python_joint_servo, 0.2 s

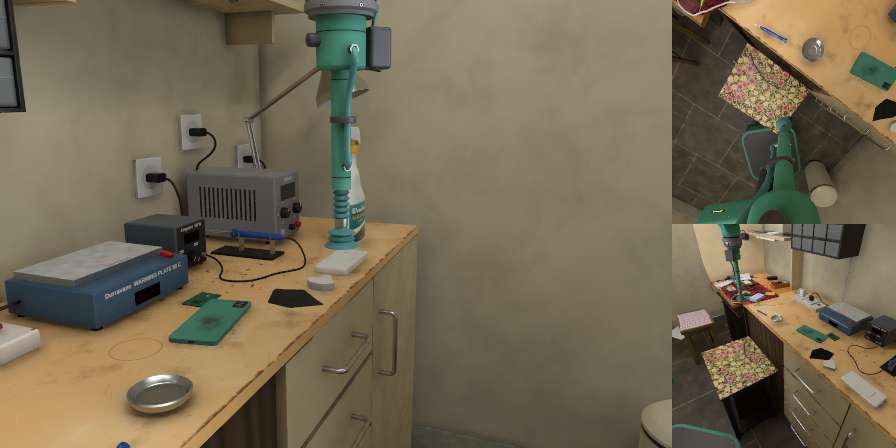R joints 23 16 10 94 -19 71 -43, 544 -207 191, 0 1 -100, 0 -100 -1, 40. Torso joints 501. Camera 755 256 326, -40 -89 -22, -91 41 0
arm.servo_j([0.408, 0.275, 0.177, 1.645, -0.334, 1.231, -0.751])
arm.gripper.move(0.040)
torso.move(0.501)

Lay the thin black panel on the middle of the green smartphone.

arm.servo_j([0.501, 0.314, 0.183, 1.614, -0.334, 1.211, -0.835])
